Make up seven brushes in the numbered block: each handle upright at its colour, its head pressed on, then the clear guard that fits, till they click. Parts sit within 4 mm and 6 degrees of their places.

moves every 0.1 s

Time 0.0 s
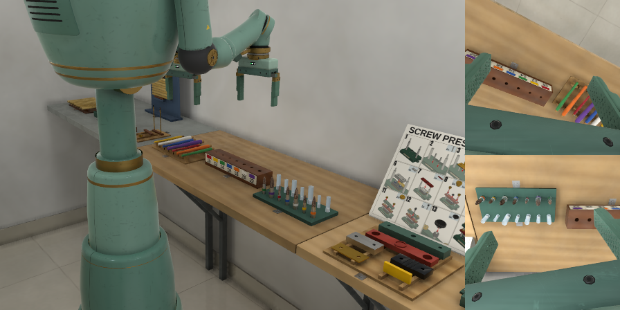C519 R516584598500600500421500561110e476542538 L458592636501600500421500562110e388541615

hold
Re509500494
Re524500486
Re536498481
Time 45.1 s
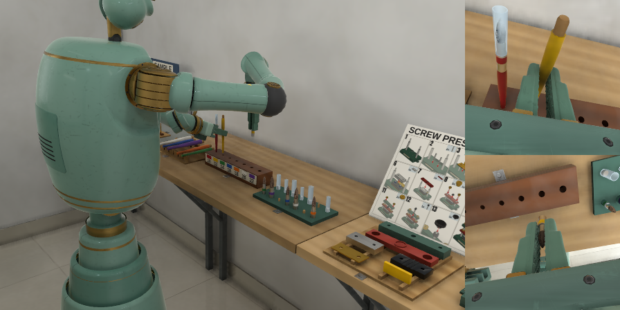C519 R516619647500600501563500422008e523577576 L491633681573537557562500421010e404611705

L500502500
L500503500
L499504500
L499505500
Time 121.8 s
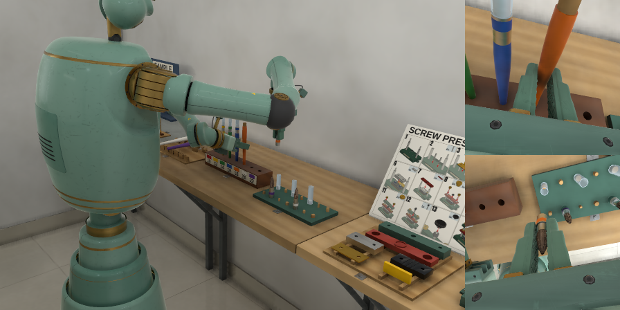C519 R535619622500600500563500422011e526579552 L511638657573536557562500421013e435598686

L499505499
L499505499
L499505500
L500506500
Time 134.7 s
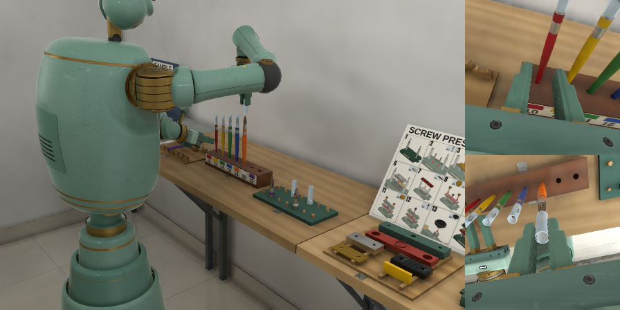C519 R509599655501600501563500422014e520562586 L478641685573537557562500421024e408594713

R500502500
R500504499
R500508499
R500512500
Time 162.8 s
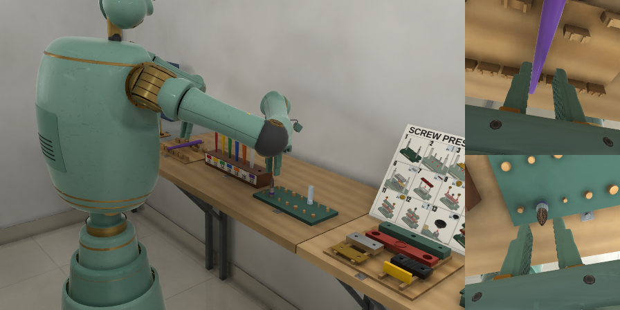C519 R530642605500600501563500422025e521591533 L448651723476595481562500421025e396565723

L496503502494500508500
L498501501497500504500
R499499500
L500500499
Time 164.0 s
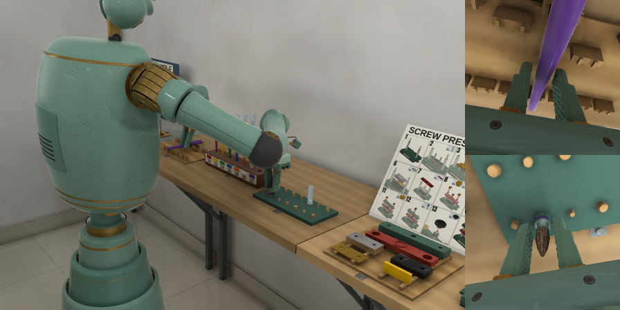C519 R530657605500600501563500422025e517599534 L447661724471593477562500422025e402574720

R500502500
L500500499
hold
hold
R499500499500500500475 L500500500500500500475
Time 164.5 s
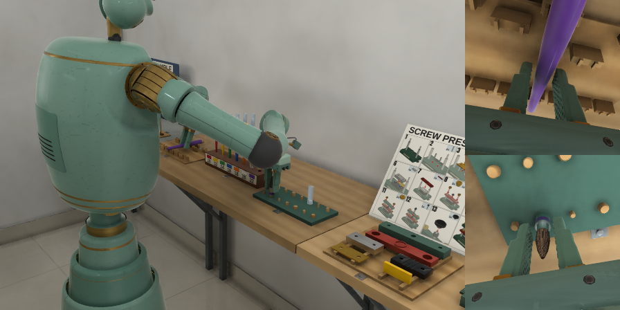C519 R530657605500600501563500422025e517600534 L447661724471593477562500421025e402575720

hold
R500500500
R500499500
R500496500 L499497500
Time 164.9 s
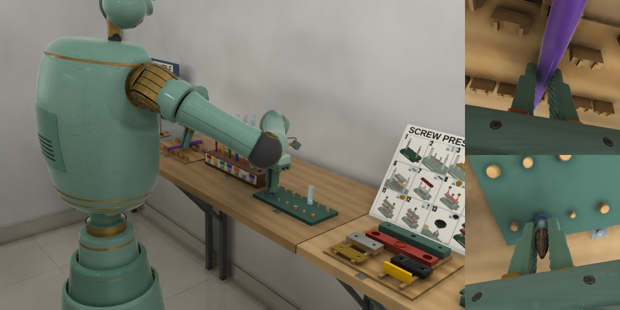C519 R530657605500600501563500422014e517600534 L448661724471593477562500421015e402575720

R500492500 L499494500
R500486500 L500488499501500499500
R501481500 L501481499502500498500
R505475500 L502477497505500495500
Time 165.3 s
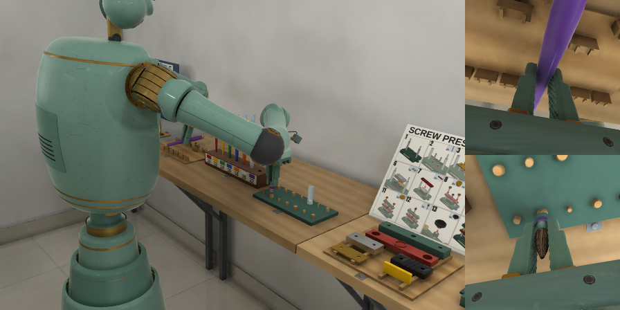C519 R531651605500600501563500422014e518597533 L448656724473594479562500421015e400572721

R512468500 L504476494510500489500e475474508
R519461500 L507476490515500482500
R525455501 L509475487518500476500
R527452501 L511474486520500474500
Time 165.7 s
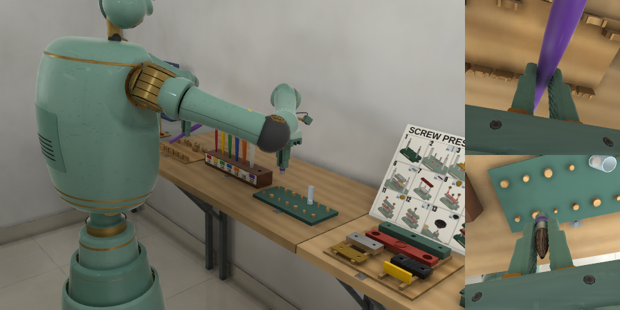C519 R539634606500600501563501422014e522589535 L451646719500600502562501422015e387562725

R527453501 L512474485521500473500
R524460501 L514476483521500473500
R517472501 L516480481521501473500
R509484500 L518484478521501473500
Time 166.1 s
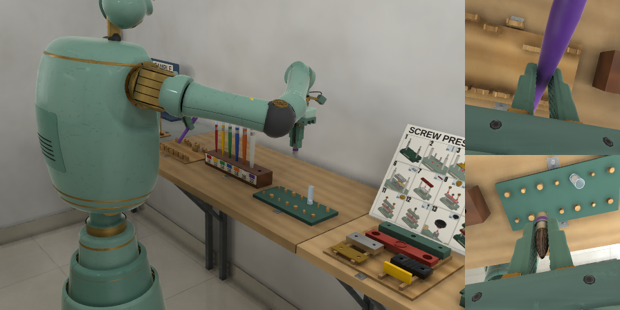C519 R548619606500600501563501422014e525580538 L457637712537588530562501422015e377560726

R503493500 L520487475522501473500
L522489473522500473500
R500500500 L523489472521500473500
L524490469519501475500
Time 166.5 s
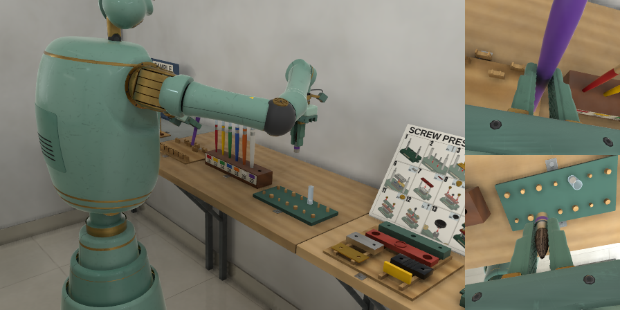C519 R548619606500600501563500422014e525579539 L466632701565556551562500422015e386571725

L527491463516501480500
L533495456511500486500
L539499450506500493500e556541467
L542501446e556535461
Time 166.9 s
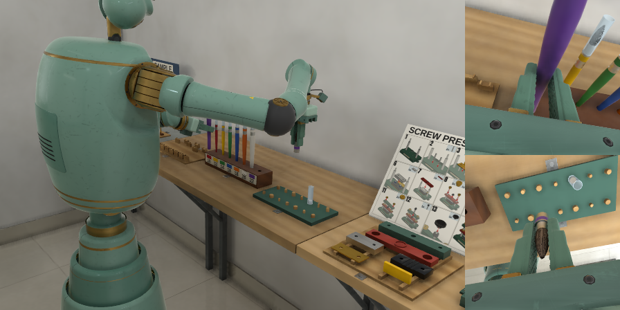C519 R548619606500600501563500422014e525580539 L480630682573537557562500421015e406589715

L543501444501500500500e553529455
L543501444e549524451
L544501443e546516448
L544502443e542509446
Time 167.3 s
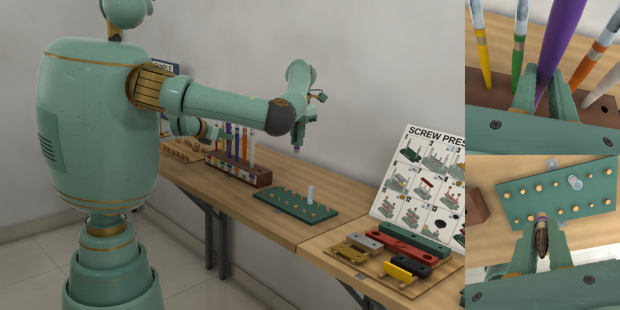C519 R548619606500600501563500422014e525580539 L499631659573537558562500422015e427600695

L544502444e539502443
L541502449e534496446
L539502457e528490452
L534502473
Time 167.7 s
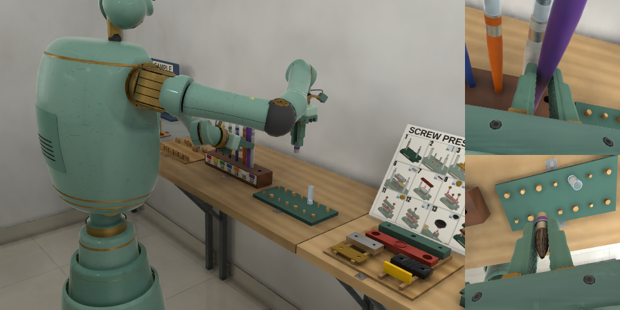C519 R548619606500600501563500422014e525580539 L516631639573537558563500422015e441599672

L527503491
L519503504
L513503508
L507502506
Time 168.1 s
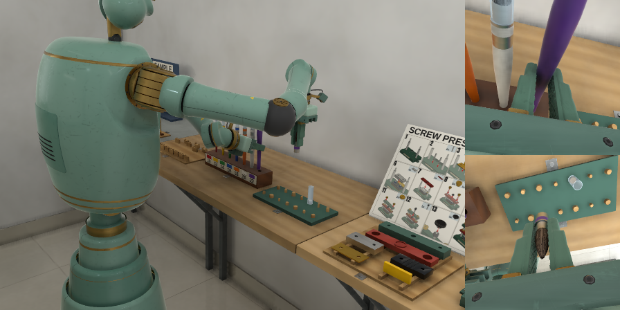C519 R548619606500600501563500422014e525580539 L523633640573537558562500421015e445595667

hold
hold
hold
L500500501
L500501501
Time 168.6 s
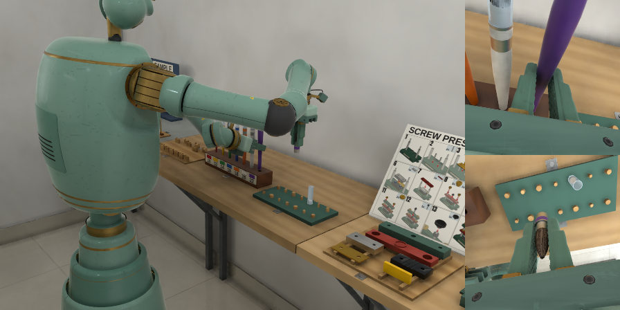C519 R548619606500600501563501422014e525580539 L524633640573537557562500421015e445595667

L500503501501500499500
L500504501
L500505500
L499505500
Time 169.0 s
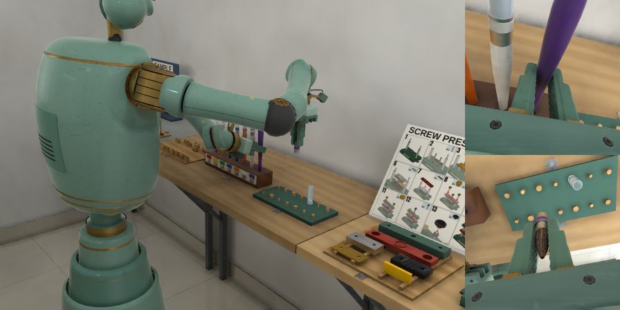C519 R548619606500600501563501422014e525580539 L524635641573536558562500421015e445595667

L499505500
L499506500
L499506500
L499506500
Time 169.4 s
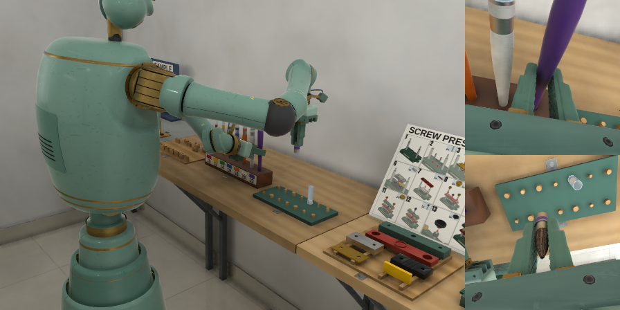C519 R548619606500600501563501422014e525580539 L524637641573536558562500421015e444596666

L500505500
L500505500
L499505499
L499506499
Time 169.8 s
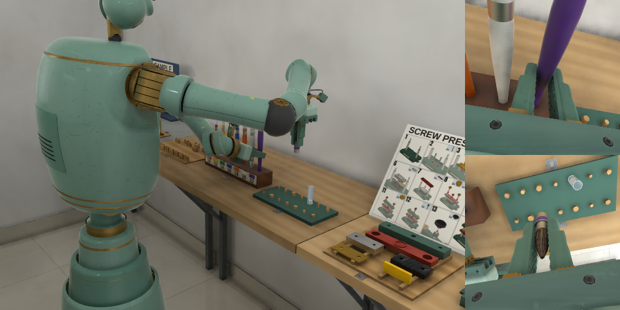C519 R548619606500600501563501422014e525580539 L524640640573536558562500421015e444597665

L499506500
L500505500
L500505500
L499505500
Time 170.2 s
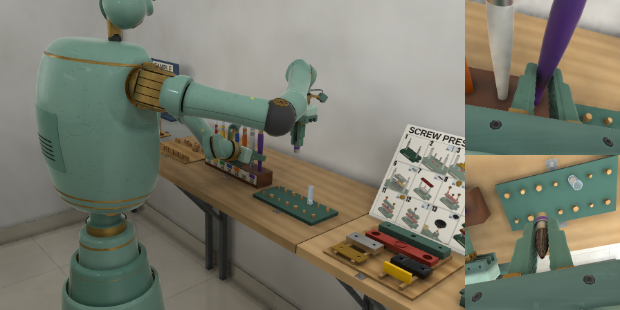C519 R548619606500600501563501422014e525580539 L524642641573536558562500421015e444598664

L499506500
L499506500
L499505500
hold
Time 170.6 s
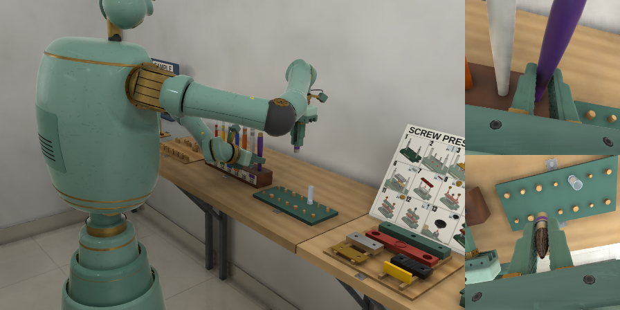C519 R548619606500600501563501422014e525580539 L524644641574535558562500421015e444599664

hold
L500500500
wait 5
L499500500500500500511
hold
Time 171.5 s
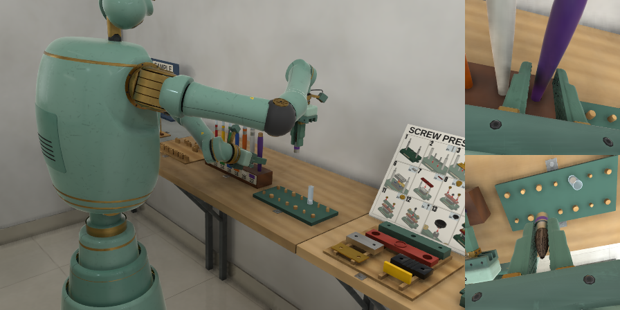C519 R548619606500600501563501422014e525580539 L524645641573536558562500421026e444599664

L500499500
hold
R497498503 L498498499
R492496509 L495498497
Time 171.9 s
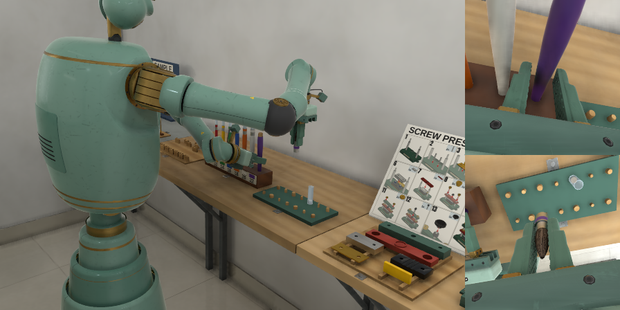C519 R548618607500600501563501422014e525580539 L523644640573536558562500421026e444599664

R483493520 L491498493
R474489531 L486496489499500501500
R468487539 L481495491
R465486543 L477496499
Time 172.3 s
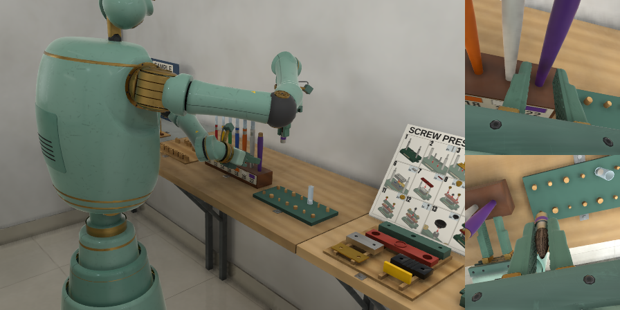C519 R537614620500600501563500422014e527577548 L517643637573537557562500421026e442602665

R464487544 L474496512
R465490543 L471497528
R471495536 L468498540e479502545
R479499526 L467498545e476498548
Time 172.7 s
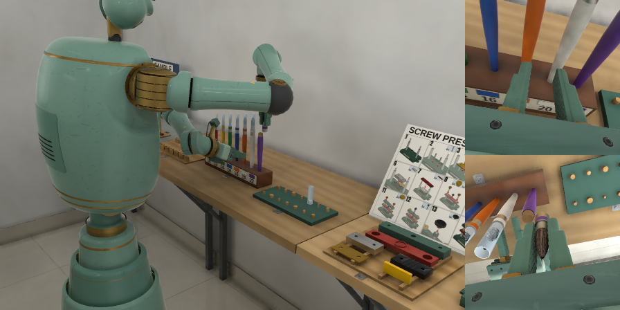C519 R524611637500600500563500422014e526573565 L505642649573537557561500421026e435605679

R488500515 L467497546e473495546
L468498544e471493543
L473498538e475492535
R499500499 L481499527e482493524
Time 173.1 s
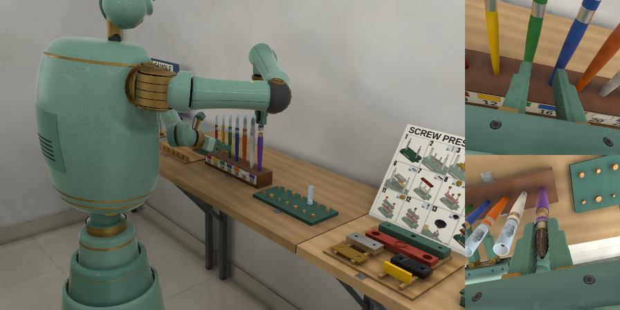C519 R522611639500600501563501422014e526573568 L493641666573537557561500421026e424602696

L489499516
L495499507
hold
L500500500
hold
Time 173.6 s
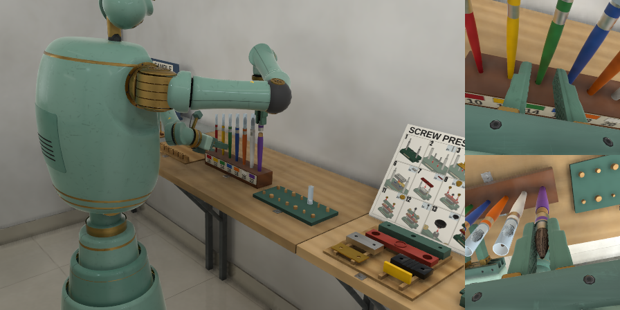C519 R522611639500600501563501422014e526573568 L491641668573537557562500421026e421601700

R500500500
R499502500
R499504500
R499505500
R500505500
